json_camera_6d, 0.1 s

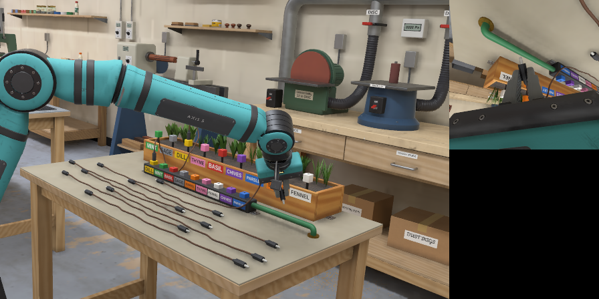R 150 111 1347, 15 67 72, -98 18 3, 13. Camera 505, 6 -97 -22
{"arm": {"position": [0.150, 0.111, 1.347], "rotation": [0.106, 0.717, -0.689, -0.984, 0.177, 0.034], "gripper": 0.013}}

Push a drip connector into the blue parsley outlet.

{"arm": {"position": [0.120, 0.100, 1.378], "rotation": [-0.010, 0.830, -0.557, -0.981, 0.100, 0.166], "gripper": 0.000}}
